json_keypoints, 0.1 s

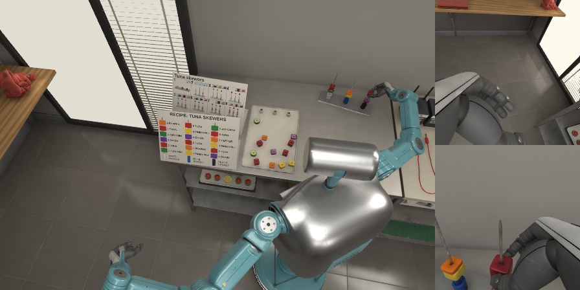R 468 -706 139, 52 39 -76, 61 -80 0, 12, tips 15 27 124, 16 64 125, 6 44 63. L 218 684 340, 37 -64 -67, -52 -74 42, 36, tips 15 -21 125, 21 -72 126, 4 -72 125. Base. Camera -176 470 1433, 49 -19 -85, -45 -89 -6
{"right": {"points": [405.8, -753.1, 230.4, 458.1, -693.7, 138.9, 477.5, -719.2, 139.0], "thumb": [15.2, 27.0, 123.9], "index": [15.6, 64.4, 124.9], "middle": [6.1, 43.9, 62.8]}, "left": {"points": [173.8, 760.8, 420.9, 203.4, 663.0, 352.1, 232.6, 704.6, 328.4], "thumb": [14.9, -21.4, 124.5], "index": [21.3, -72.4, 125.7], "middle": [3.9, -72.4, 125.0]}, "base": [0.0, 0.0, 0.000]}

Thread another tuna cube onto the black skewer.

{"right": {"points": [406.3, -752.1, 199.5, 462.3, -697.7, 107.9, 474.4, -713.6, 108.0], "thumb": [16.1, 37.7, 121.3], "index": [17.5, 53.7, 121.5], "middle": [6.0, 43.9, 62.8]}, "left": {"points": [173.7, 760.8, 420.6, 203.3, 663.0, 351.7, 232.5, 704.5, 328.1], "thumb": [14.9, -21.5, 124.5], "index": [21.2, -72.6, 125.7], "middle": [4.6, -72.9, 125.4]}}
